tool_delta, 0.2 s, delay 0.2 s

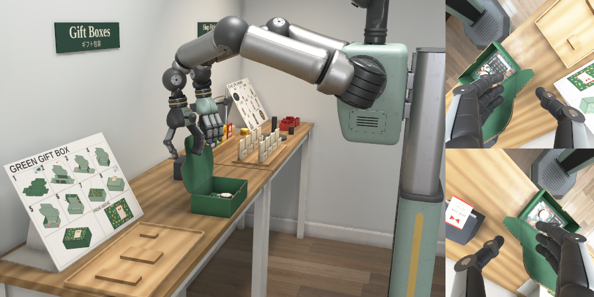R -42 416 1760, 15 99 -5, 46 -11 -88, 54, tips 0 -37 145, 23 35 147, 0 35 146, -23 35 147. L -112 416 1543, 15 99 -5, -88 11 -47, 54, tips 0 37 145, 23 -35 147, 0 -35 146, -23 -35 146. Base. Camera 1408, 0 25 97, 100 -2 0

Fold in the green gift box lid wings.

R496496535499501515501t500500500i500501500m500501500r500500500 L492498535501501485501t500500500i500500500m500500500r500500500 B500500500
